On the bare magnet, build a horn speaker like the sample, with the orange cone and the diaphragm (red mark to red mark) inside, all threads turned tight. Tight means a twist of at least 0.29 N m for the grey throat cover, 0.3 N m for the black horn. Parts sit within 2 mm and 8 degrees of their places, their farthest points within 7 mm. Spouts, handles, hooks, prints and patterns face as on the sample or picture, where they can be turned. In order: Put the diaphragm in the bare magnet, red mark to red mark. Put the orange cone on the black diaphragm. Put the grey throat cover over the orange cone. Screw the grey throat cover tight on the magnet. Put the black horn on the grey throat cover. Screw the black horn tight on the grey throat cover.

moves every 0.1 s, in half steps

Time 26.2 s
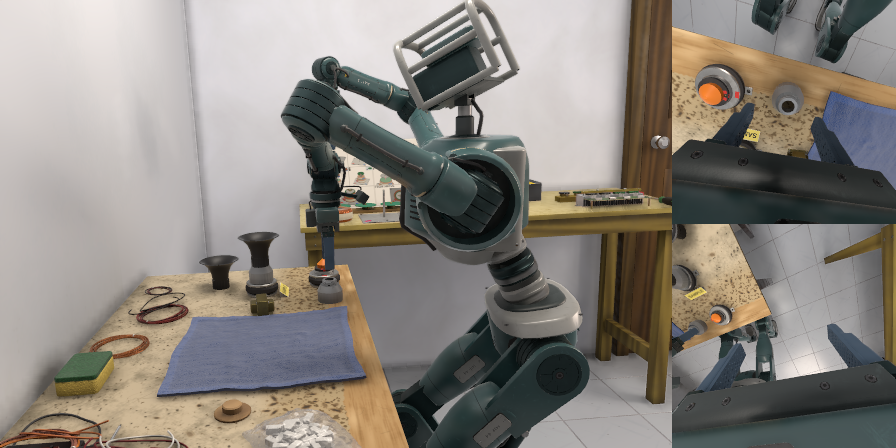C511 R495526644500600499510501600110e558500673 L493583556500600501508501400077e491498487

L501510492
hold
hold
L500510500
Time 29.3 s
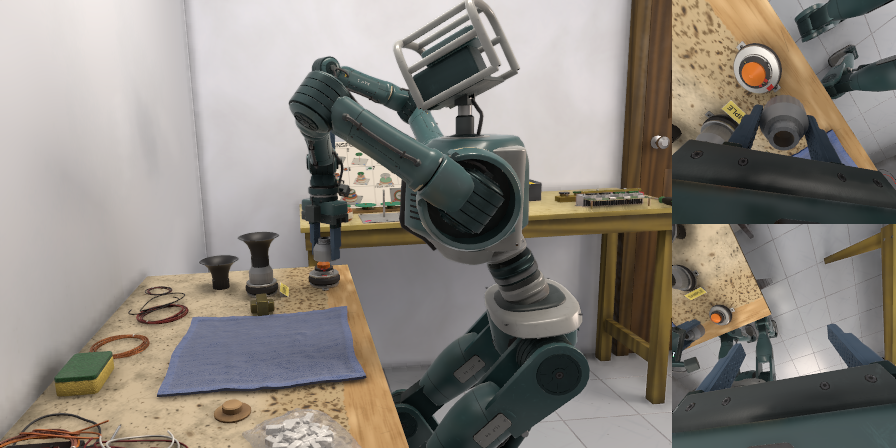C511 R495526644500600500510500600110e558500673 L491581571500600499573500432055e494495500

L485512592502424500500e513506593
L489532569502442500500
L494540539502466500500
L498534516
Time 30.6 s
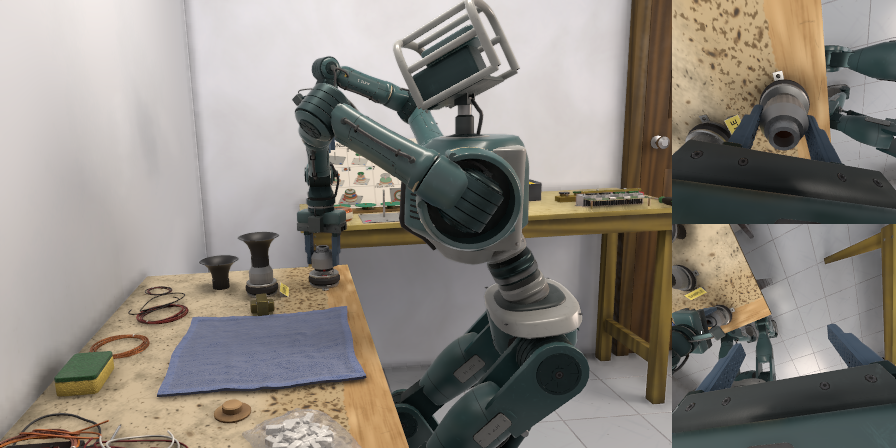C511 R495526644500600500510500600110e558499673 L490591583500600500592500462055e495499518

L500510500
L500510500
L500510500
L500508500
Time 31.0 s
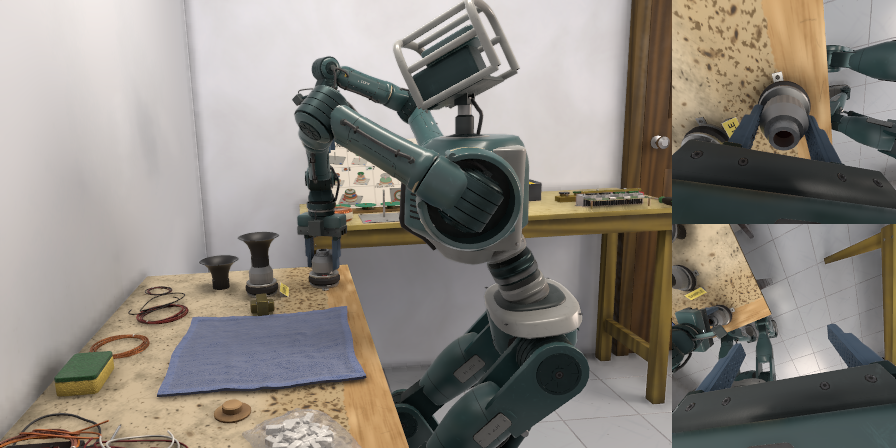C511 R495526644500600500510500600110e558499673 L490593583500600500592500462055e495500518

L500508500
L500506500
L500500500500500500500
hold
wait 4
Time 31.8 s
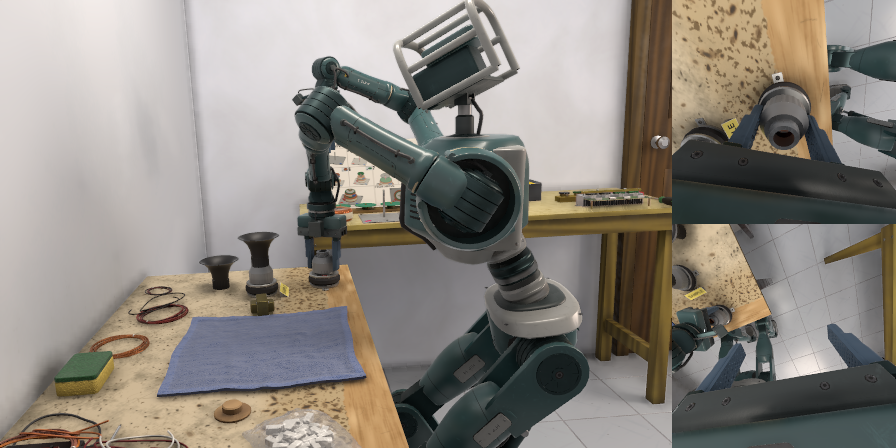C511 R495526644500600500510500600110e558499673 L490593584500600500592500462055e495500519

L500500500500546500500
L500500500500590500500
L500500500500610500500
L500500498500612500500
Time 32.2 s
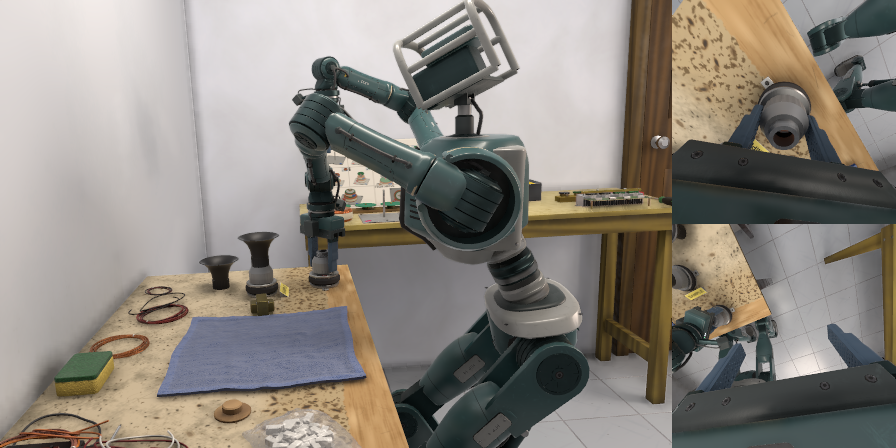C511 R495526644500600500510500600110e558499673 L490593584500600500562500421055e492504517

L500500498498612500500
L500500498498612500500
L500500498498612500500
L500500498498612502500
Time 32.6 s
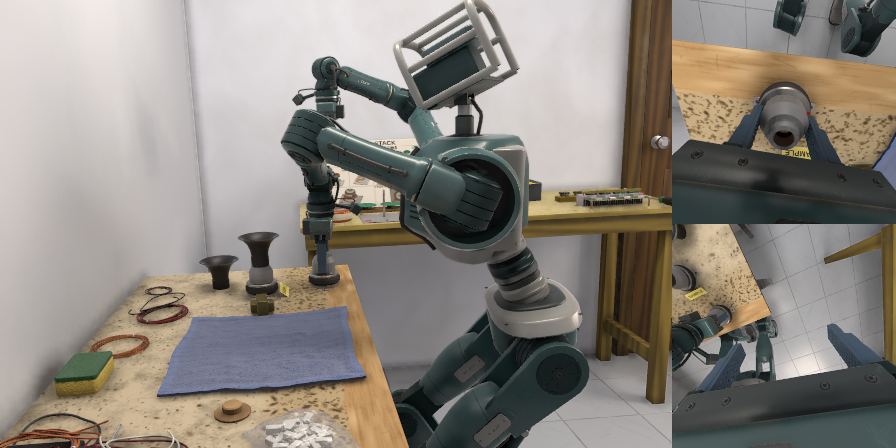C511 R495526645500600500510501600110e558499673 L490593584500600501485501401055e488511514

L500500498498612502500
L500500498498612502500
L500500498498612502500
L500500498498612504500
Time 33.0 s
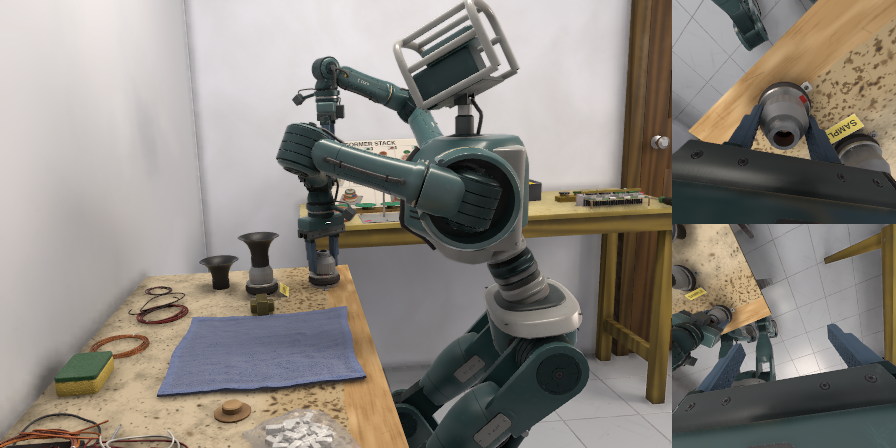C511 R495526645500600500510501600110e558499673 L490593584501600501424501435055e485516512

L500500498498612504500
L500500498498612504500e496512496
L500500498498612504500
L498500498498612504500
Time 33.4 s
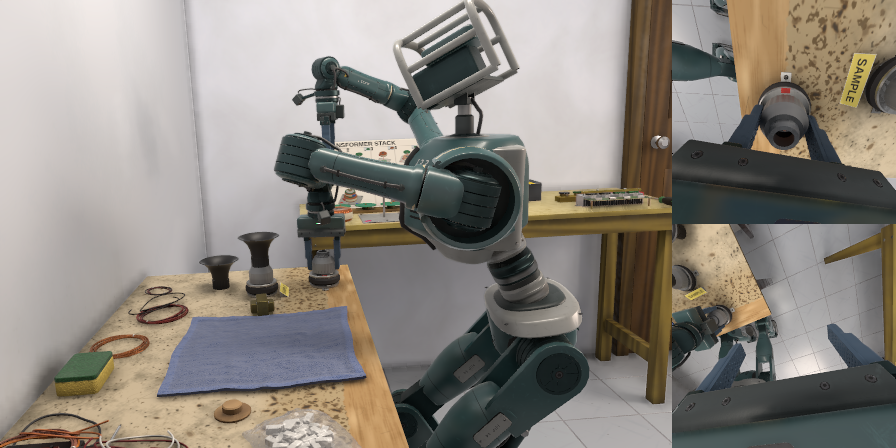C511 R495526645500600500510501600110e558499673 L490594584502600500402502521055e484521511

L498500498500612504500
L498500498500612504500
L498500498500612504500
L498500498500612504500e500502496
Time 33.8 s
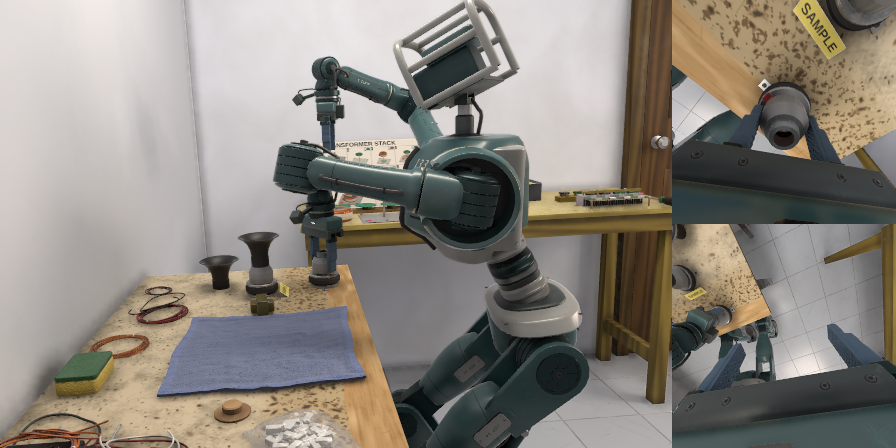C511 R495526645500600500510501600110e558499673 L490594584502600499440502580055e483524511

L498500498502612504500
L498500498502612504500
L498500498502612504500
L498500500502612504500
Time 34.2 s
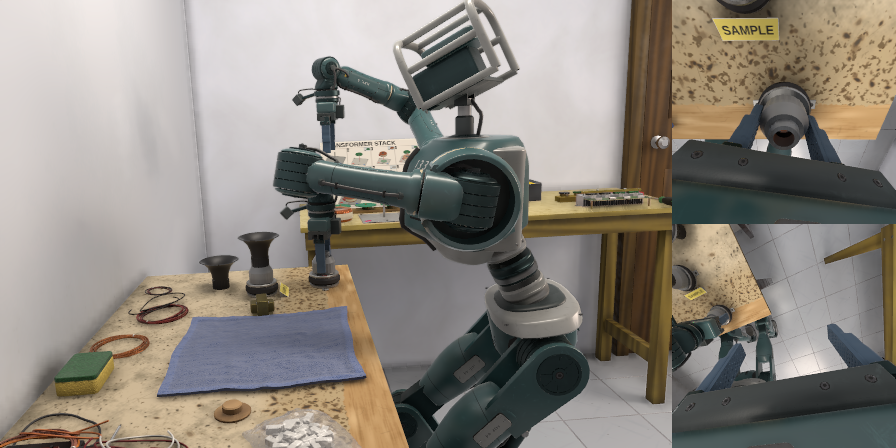C511 R495526645500600499510501600110e558500673 L490594584501600499527501596055e482526511

L498500500502612502500
L498500500502612502500
L498500500502612502500
L498500500502606500500
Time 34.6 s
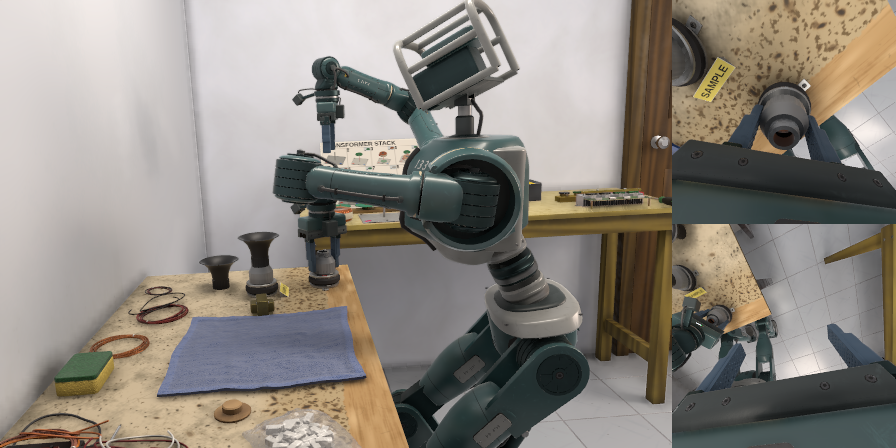C511 R495526644500600500510501600110e558500673 L490594584500600499588501547055e482529510

L500500500502568500500
hold
L500500500502504500500
hold
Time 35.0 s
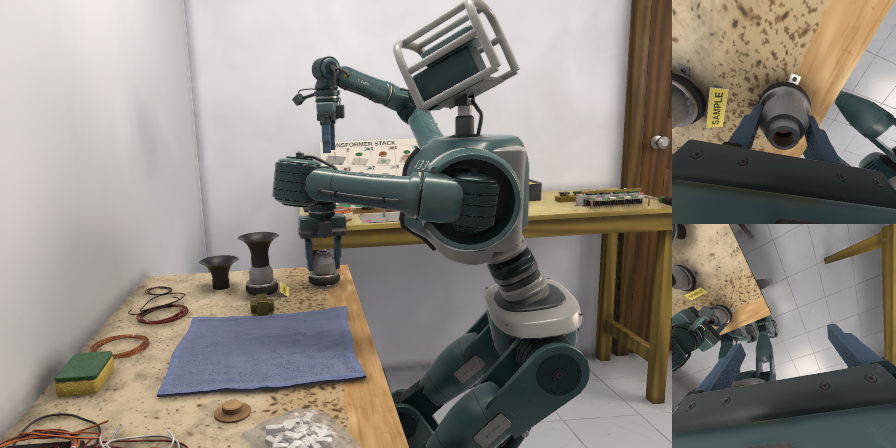C511 R495526645500600500510500600110e558500673 L490594584500600499598500519055e482530510

L500500500502494500511
L500500500502466500500
L500500500502434500500
L500500500502408500500e502484504
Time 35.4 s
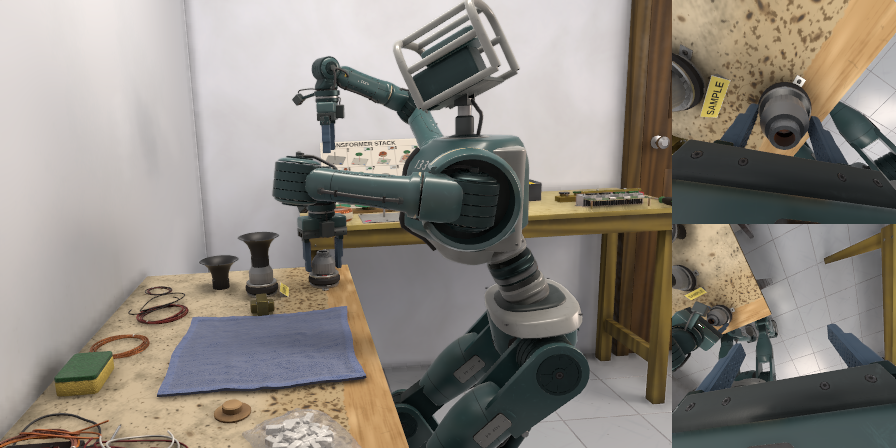C511 R495526644500600500510500600110e558500673 L490594583500600500591500542066e482529510

L500500500502394500500
L500500500502388500500
L500500500500386498500
L500500502500386498500
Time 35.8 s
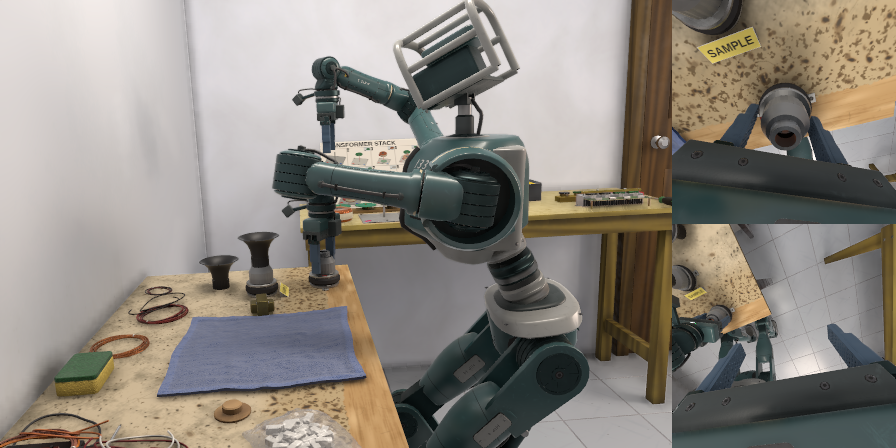C511 R495526644500600500510500600110e558499673 L490594583500600500534500594066e482526510

L500500502502388500500
L500500500502386500500
L500500498502386500500
L500500500500386500500e504482502
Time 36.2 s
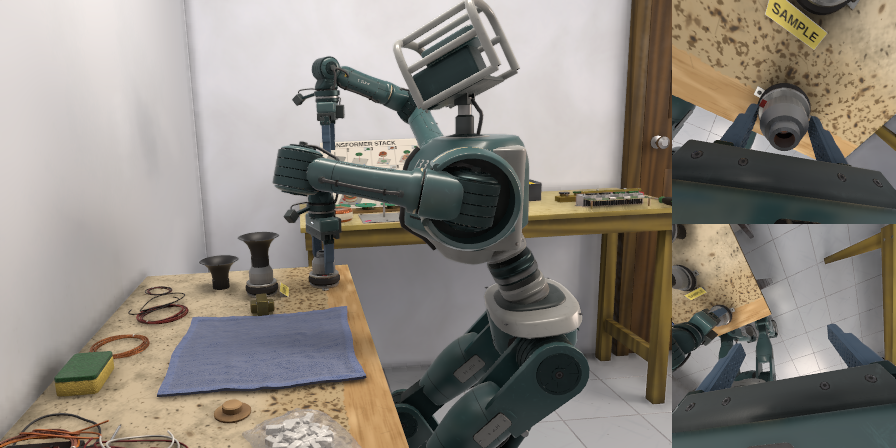C511 R495526644500600500510500600110e558499673 L490594584500600500463500593066e483524510

L500500500500386500500
L500498500502386500500
L500500500502388500500e506478503
L500500500502386500500
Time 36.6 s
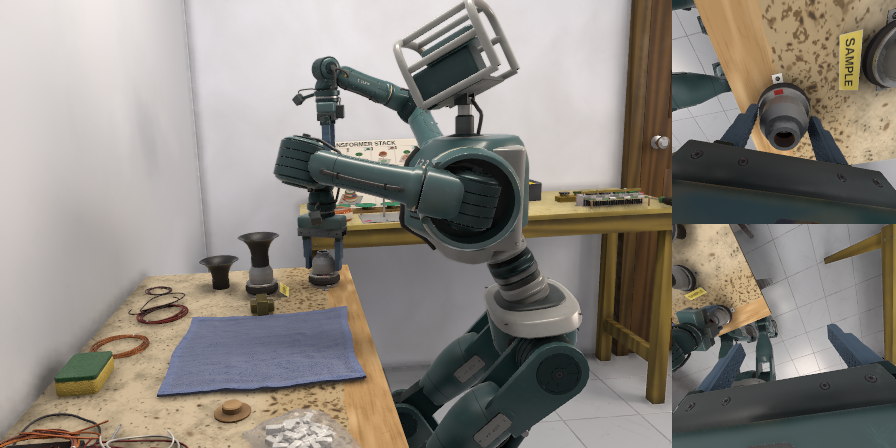C511 R495526644500600500510500600110e558499673 L490594584500600500404500526066e484520511

L500500500500386500500
L500500500500388498500
L500500500502388500500
L500500500502386500500
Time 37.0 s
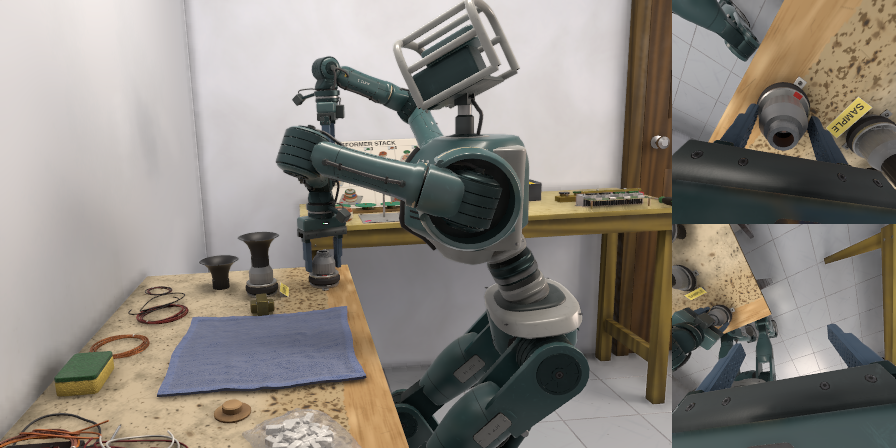C511 R495526644500600500510500600110e558499673 L490594584500600500415500447066e485516512

L500500498502386500500
L500500500502386500500e513472509
L500500500500386500500
L500498500500386498500
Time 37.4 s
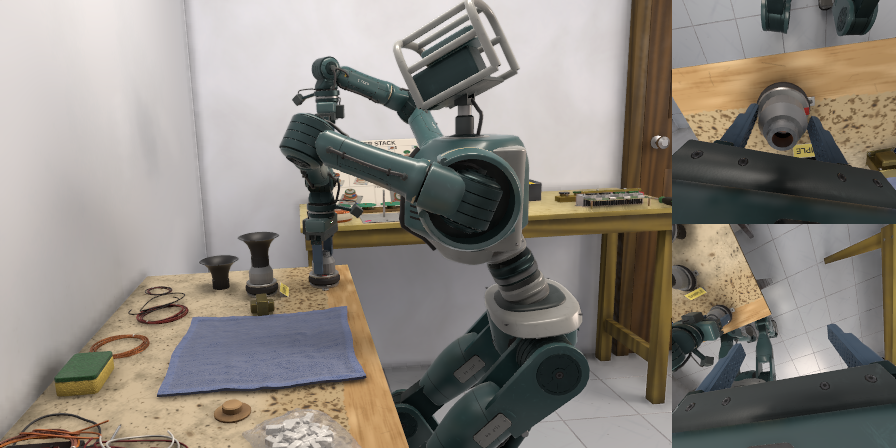C511 R495526644500600500510500600110e558500673 L490594583499600500482500402066e488511514

L500500500502386500500
L500500500502386500500
L502500500500388500500
L500500500500386498500
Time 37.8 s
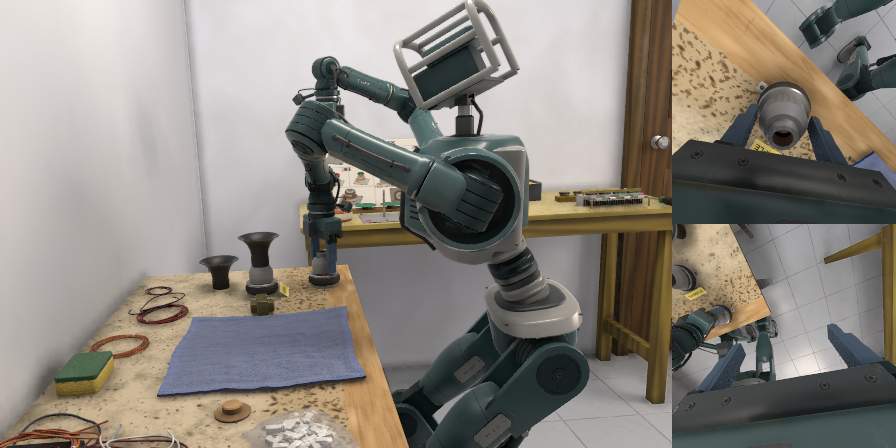C511 R495526644500600500510500600110e558499673 L490594584500600500551500414066e491506516

L500500500502394500500
L500498500502432500500
L500500500500474500500
hold
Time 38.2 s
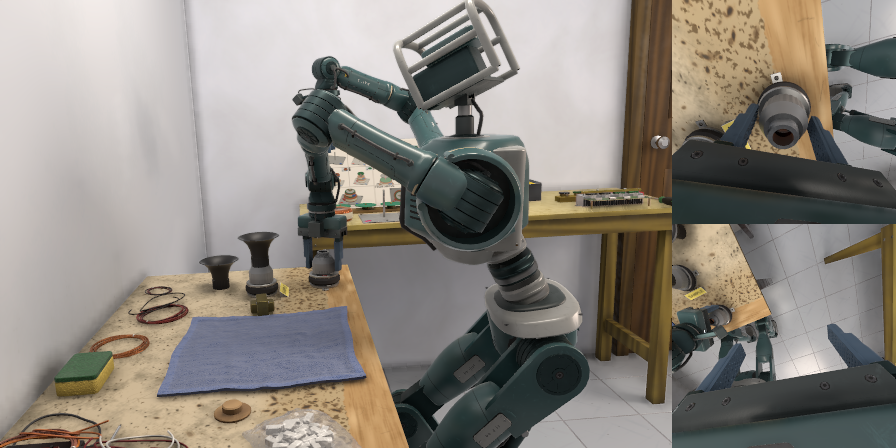C511 R495526644500600500510500600110e558499673 L490594583500600500591501459066e493502518

hold
L500500500500502500482
hold
hold
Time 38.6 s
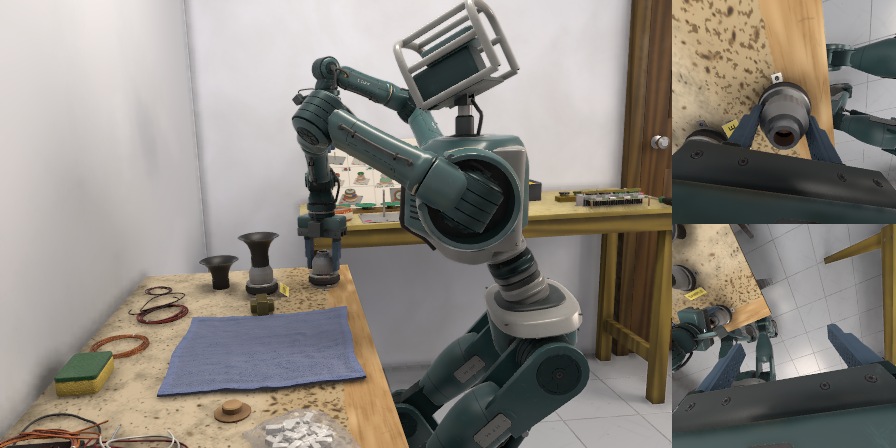C511 R495526644500600500510500600110e558499673 L490594584499600500591500459056e493502518

hold
L500500500500506500500
L500500500500544500500
L500500500498586500504
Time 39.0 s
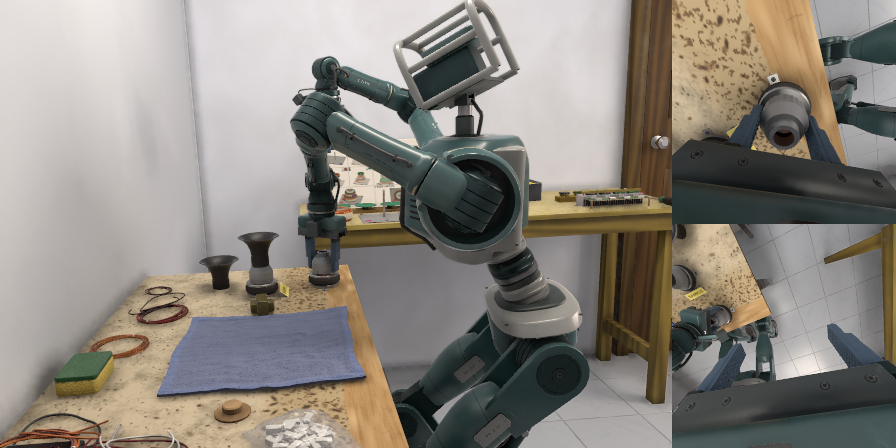C511 R495526644500600500510500600110e558500673 L490594584500600500581500441056e493503517

L500500500498608500500
L500500500498612500500
L500500500498612500500
L500500498498612500500
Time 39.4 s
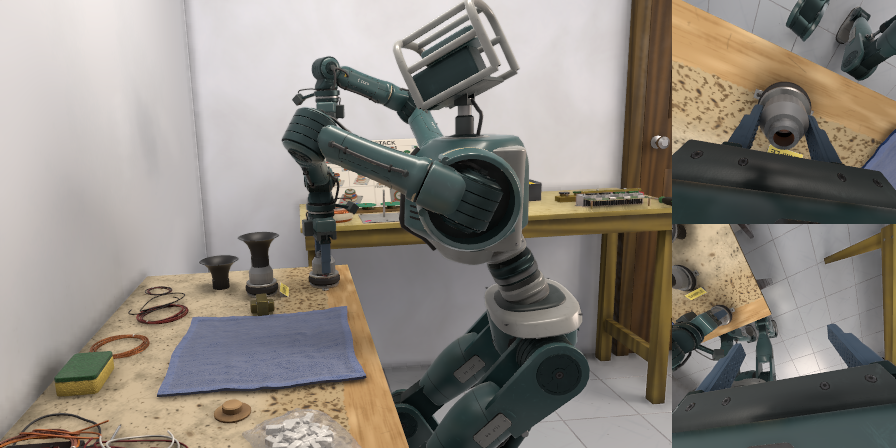C511 R495526644500600500510500600110e558500673 L490594584500600501523501403056e488509514

L500500498498612502500
L500500498498612502500
L500500498498612502500e494514499
L500500498498612502500
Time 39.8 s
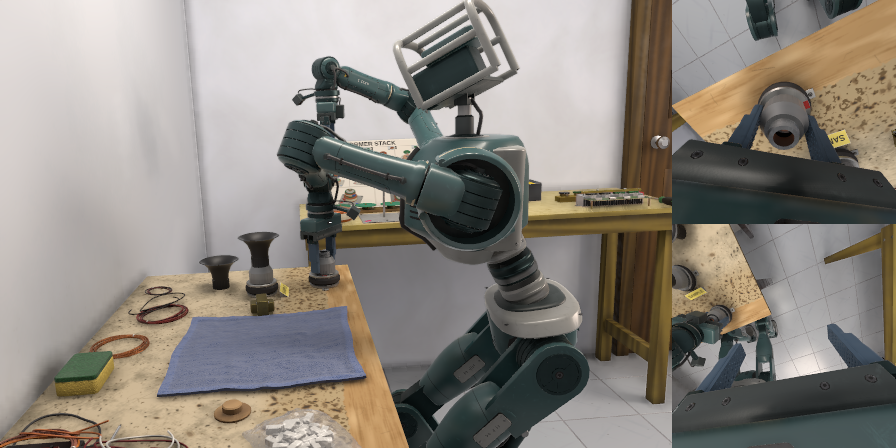C511 R495526645500600500510501600110e558499673 L490594584501600501436501423056e486515512

L500500498498612504500
L500500498498612504500
L500500496498614504500
L500500496498612504500
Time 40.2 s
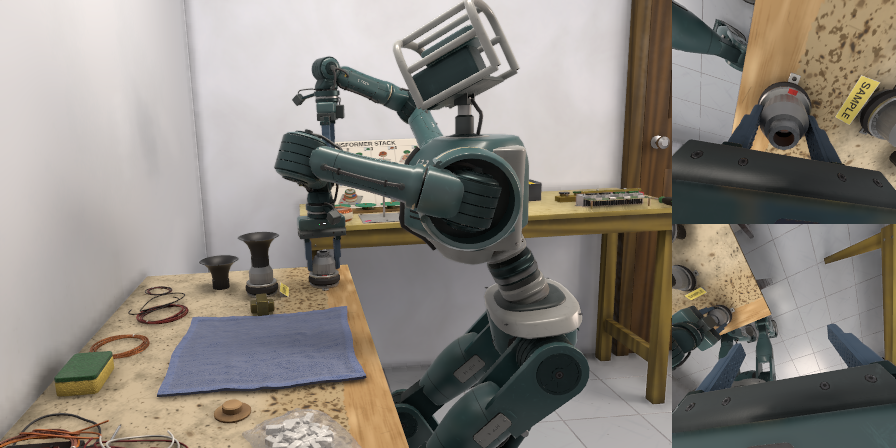C511 R495526645500600499510501600110e558499673 L490594584502600500400502494056e484519511

L500500496498612504500
L498500496501612506500
L498500496501612506500
L498500498501612506500
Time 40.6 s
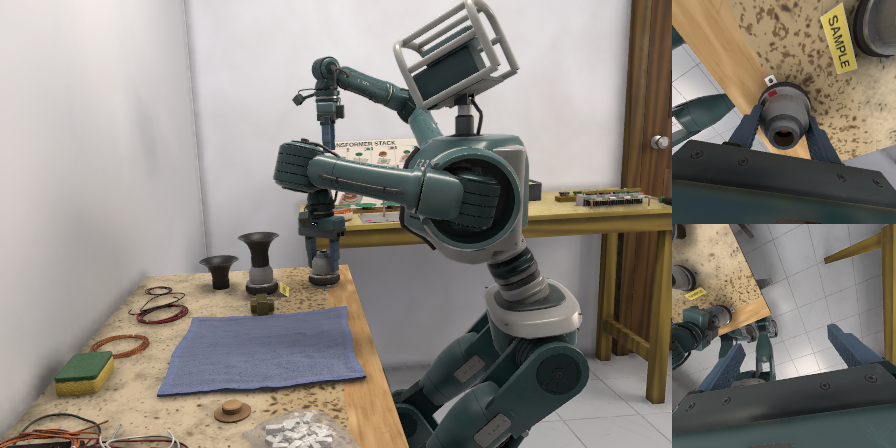C511 R495526645500600499510501600110e558499673 L490594584502600499427502568056e483523511

L498500498501612506500
L498500498502612504500
L498500498502612504500e497506492
L498500498502612504500
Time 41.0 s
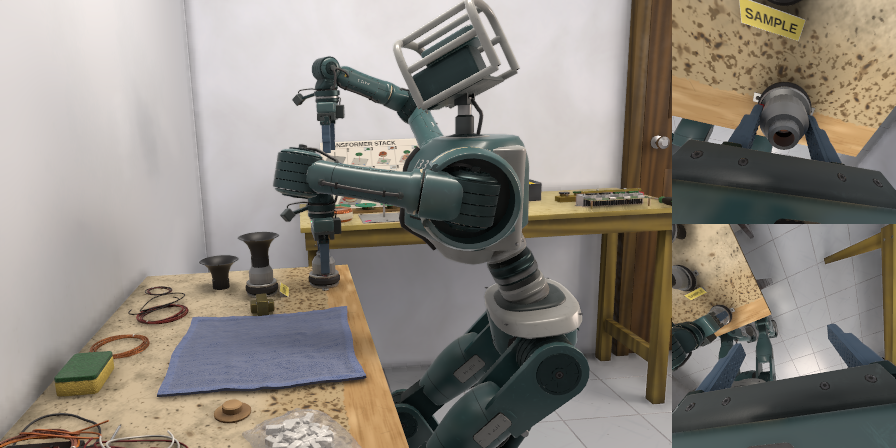C511 R495526645500600499510501600110e558499673 L490594584501600499489502599056e482526511

L498500498502612504500
L498500498502612502500
L498500500502612502500
L498500500502612502500
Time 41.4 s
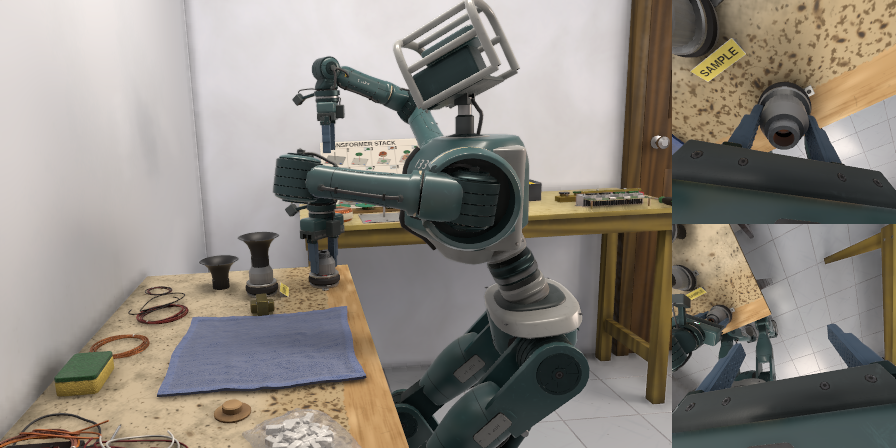C511 R495526644500600500510500600110e558499673 L490594584500600499572501569056e482528510

L498500500502612500500
L498500500502604500500
L498500500502568500500
hold
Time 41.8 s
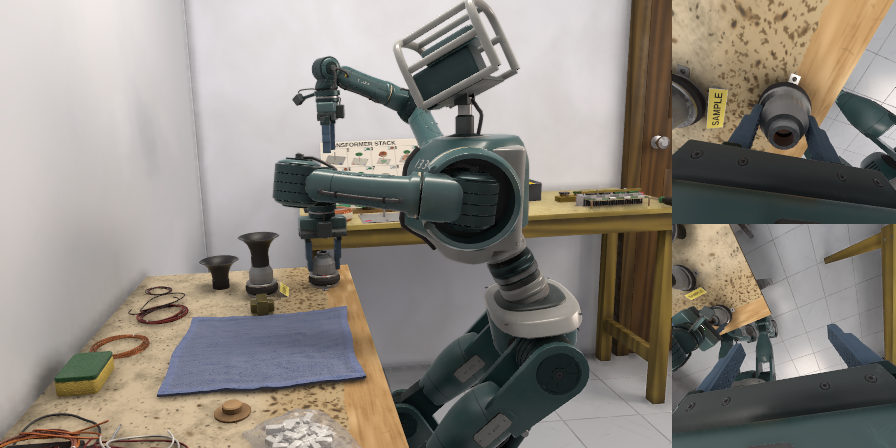C511 R495526644500600500510500600110e558499673 L490594583500600499599500516056e482530510

hold
hold
L500500500502466500511e502488502
L500500500502430500500
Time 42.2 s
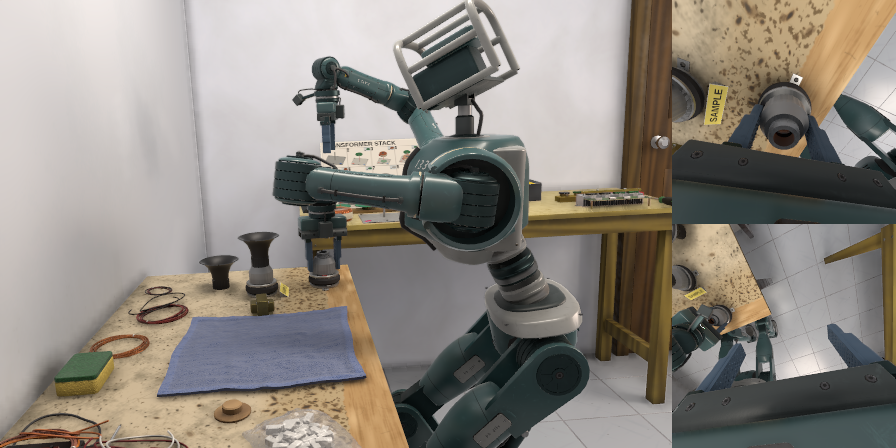C511 R495526645500600500510501600110e558500673 L490594583500600499595501531056e482529510

L500500500502404500500
L498500500502392500500
L498500500504386500500
L500500502504386500500
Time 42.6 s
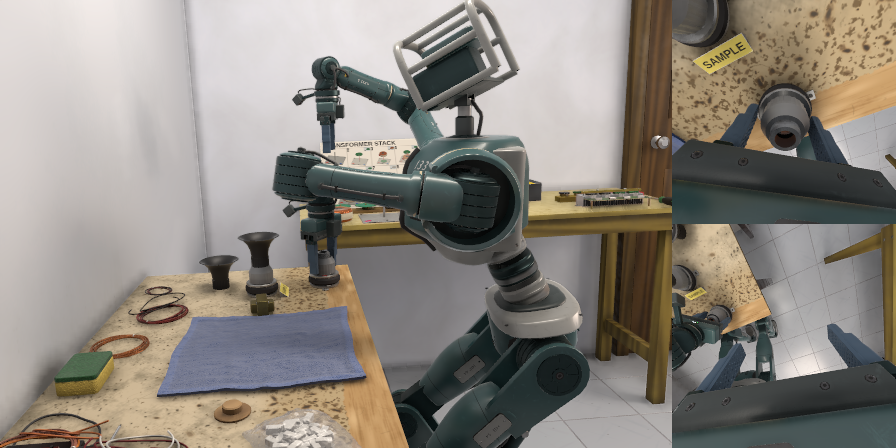C511 R495526644500600500510500600110e558500673 L489594583500600500555500583067e482528510

L502500500502386500500
L502500500500384500500
L500500500500386500500
L498500502502386500500
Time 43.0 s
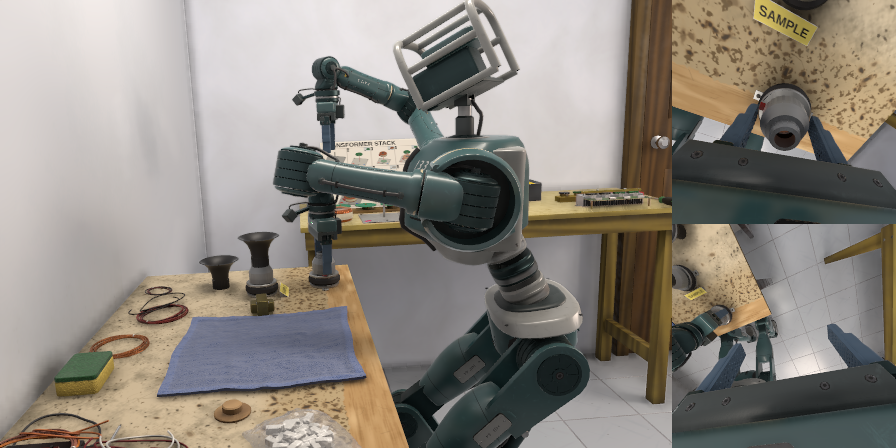C511 R495526644500600500510500600110e558500673 L490594584500600499476500597067e483525510

L500500500502386500500e504480504
L500500500502384500500
L500500500502384500500
L500500500502386500500
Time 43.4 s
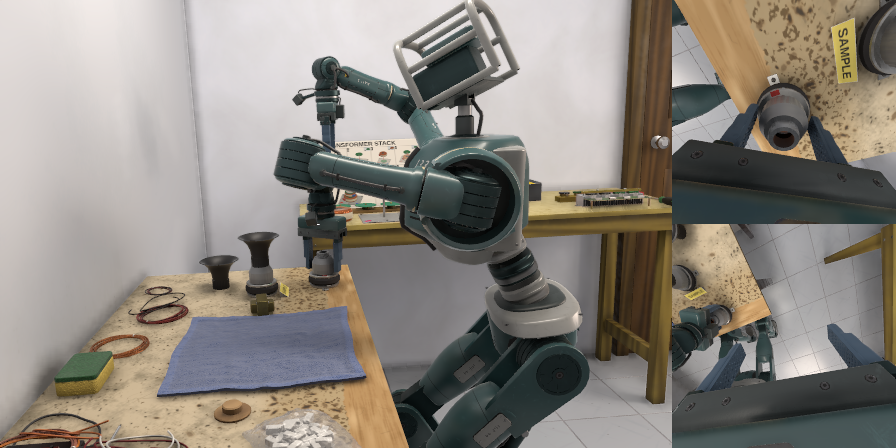C511 R495526644500600500510500600110e558500673 L490594584500600500407500538067e483522511

L500500500500386500500
L500500500500386498500
L500500500502386500500
L500500498502386500500
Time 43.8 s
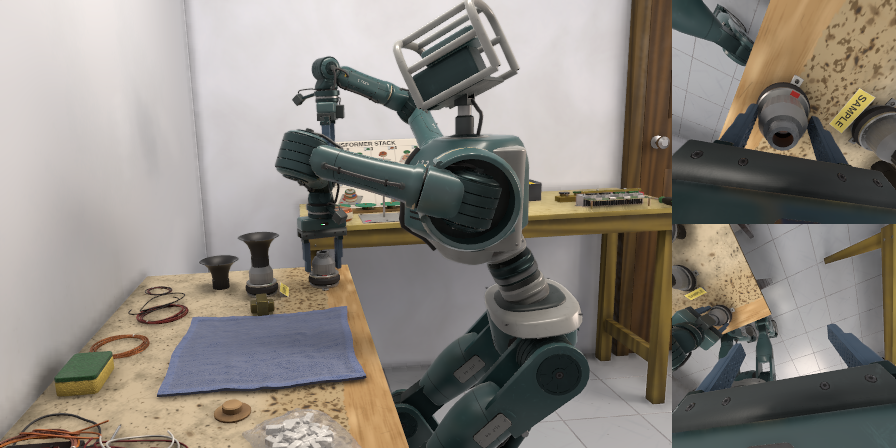C511 R495526644500600500510500600110e558500673 L489594584499600500409499458067e484519512

L502500500502386500500e509474507
L500500500502384500500
L500500500500384500500
L500500500500386498500
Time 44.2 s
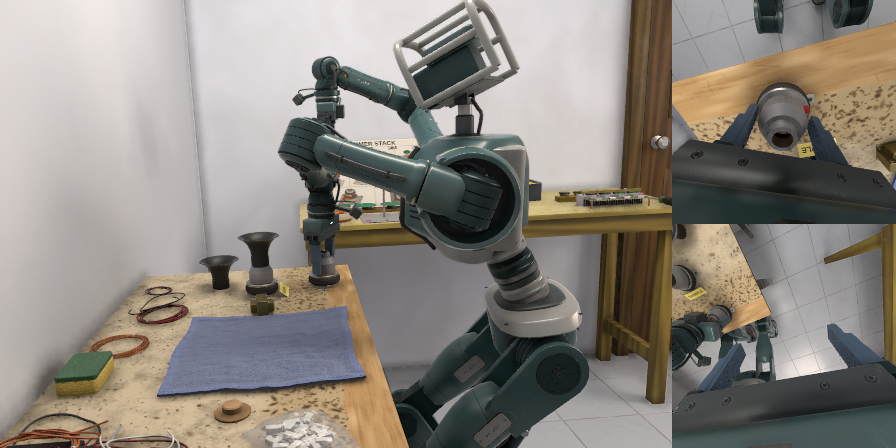C511 R495526644500600500510500600110e558499673 L490594584500600500471500404067e486514513

L500498500502386500500
L500500500502386500500
L502500500500386500500e517470514
L500500500500386498500
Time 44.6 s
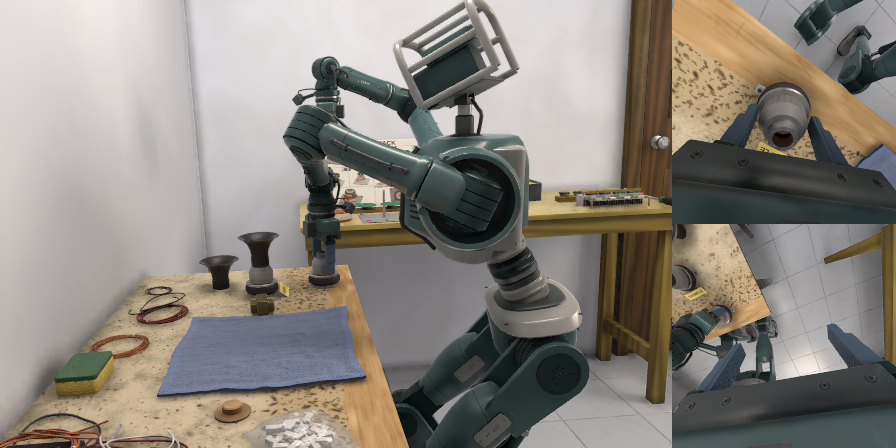C511 R495526644500600500510500600110e558499673 L490594583500600500551500414067e489508515

L500498500502386500500
L500500500502392500500
L500500500500432500500
hold
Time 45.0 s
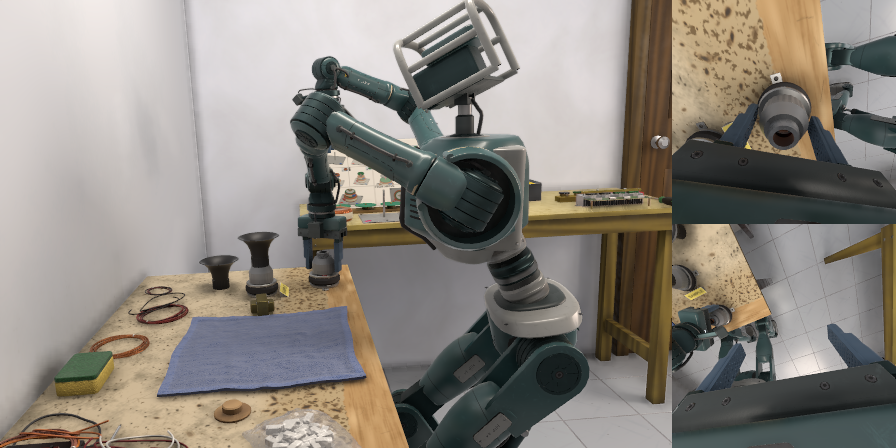C511 R495526645500600500510500600110e558499673 L490594584499600500591500459067e493503517

L500500500500496500500
hold
hold
L500500500500500500482
hold
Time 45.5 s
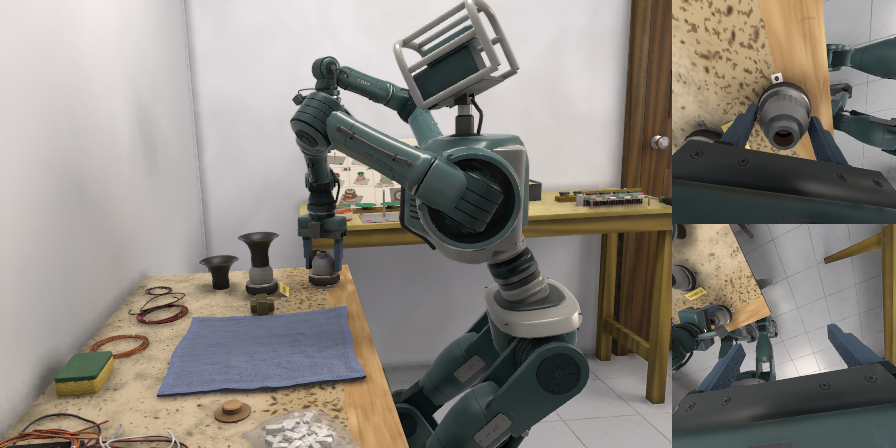C511 R495526644500600500510500600110e558499673 L490594584499600500591500460062e493503518

hold
hold
hold
hold
L500500500500508500500
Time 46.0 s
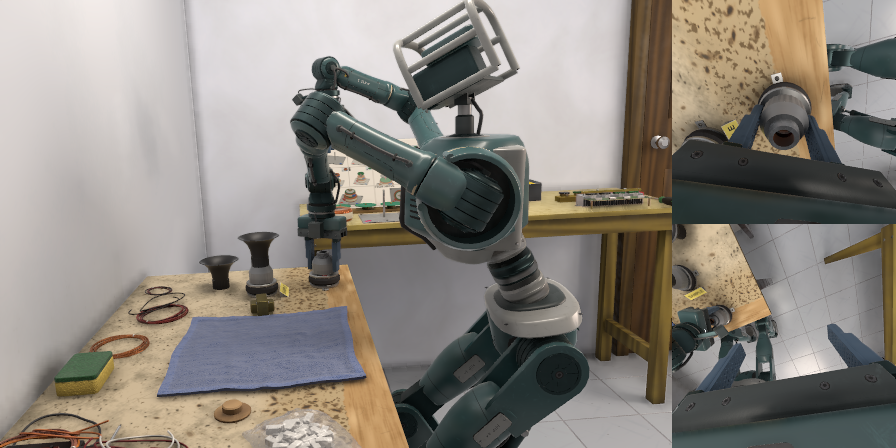C511 R495526644500600500510500600110e558499673 L490594584499600500591500460055e493503518

L500500500500546500500
L500500500498588500500
L500500500498608500500
L500500500498612500500
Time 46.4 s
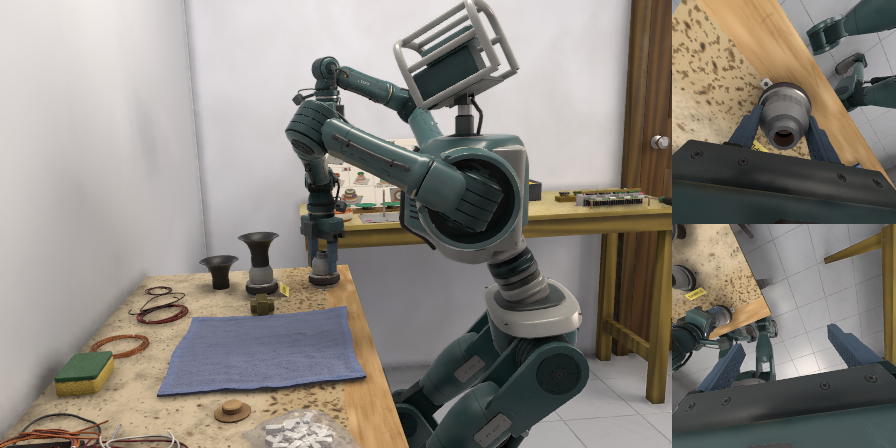C511 R495526644500600500510500600110e558499673 L490594584500600500559501419055e490507515

L500500498498612500500
L500500498498612500500
L500500498498612502500
L500500498498614502500
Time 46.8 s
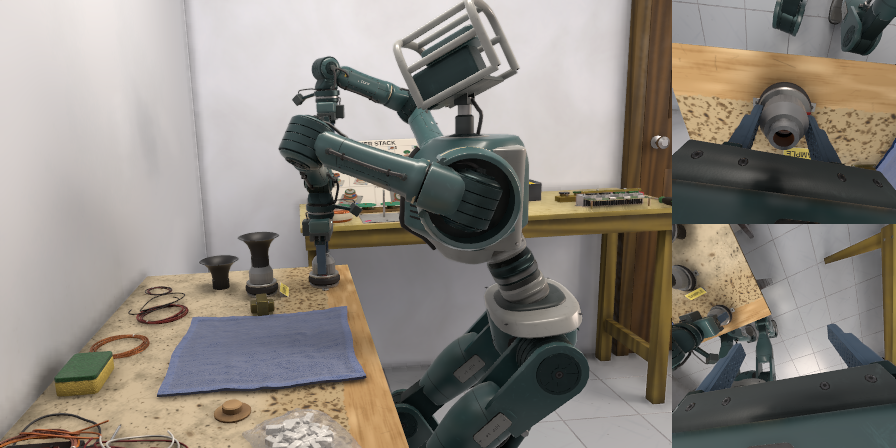C511 R495526645500600500510501600110e559499673 L490594584501600501482501402055e486513513

L500500498498614502500
L500500498498612502500
L500500498498612504500
L500500498498612504500
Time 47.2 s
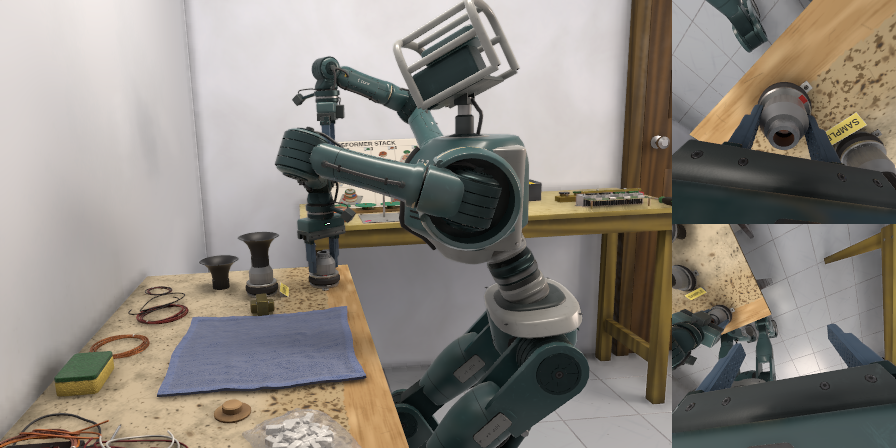C511 R495526645500600499510501600110e558499673 L490594584501600501416502446055e484518511

L500500498498612504500e498508498
L500500496498612504500
L500500496499612506500
L498500496501612506500
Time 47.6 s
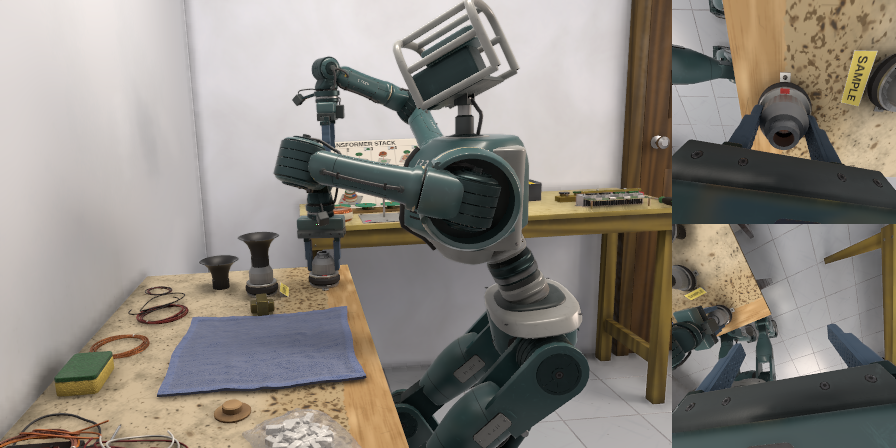C511 R495526645500600499510501600110e558499673 L490594584502600500401502514055e483522511

L498500498501612506500
L498500498501612506500
L498500498503612506500
L498500498502612504500
